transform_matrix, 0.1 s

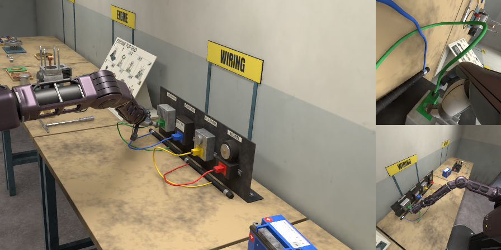R 666 142 861, 90 10 -42, -18 97 -17, 19, tips 13 18 104, 13 62 105, 5 37 62, -9 34 54, -18 33 49. Base. Camera 4 -1223 1468, 47 80 -37, 87 -49 6
matrix: -0.389 -0.182 0.903 0.666 -0.228 0.969 0.097 0.142 -0.893 -0.168 -0.418 0.861; gripper: 0.019; thumb: 0.013 0.018 0.104; index: 0.013 0.062 0.105; middle: 0.005 0.037 0.062; ring: -0.009 0.034 0.054; little: -0.018 0.033 0.049
base: 0.000 0.000 0.000

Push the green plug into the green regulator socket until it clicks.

matrix: -0.344 -0.089 0.935 0.659 -0.097 0.994 0.058 0.141 -0.934 -0.071 -0.350 0.859; index: 0.013 0.061 0.105; ring: -0.009 0.035 0.055; little: -0.018 0.033 0.050
